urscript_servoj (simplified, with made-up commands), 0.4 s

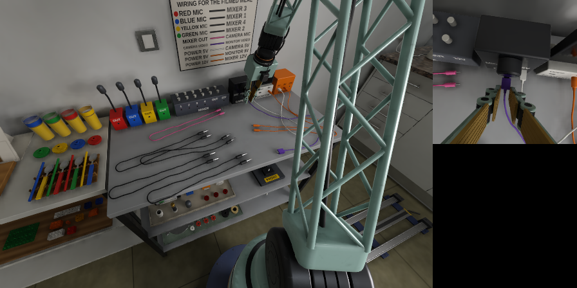R joints 25 32 109 15 26 -36, 764 -299 73, 26 0 -96, -2 -100 0, 21. Torso joints 29. Base. Head -22 47. Camera 54 180 607, 63 -25 -74, -37 -93 0
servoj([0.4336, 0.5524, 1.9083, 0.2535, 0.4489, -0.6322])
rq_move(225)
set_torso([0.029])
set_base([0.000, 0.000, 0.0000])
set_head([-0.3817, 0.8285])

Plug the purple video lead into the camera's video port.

servoj([0.4310, 0.5687, 1.9079, 0.2749, 0.4225, -0.6537])
rq_move(255)
set_base([0.000, 0.000, 0.0003])
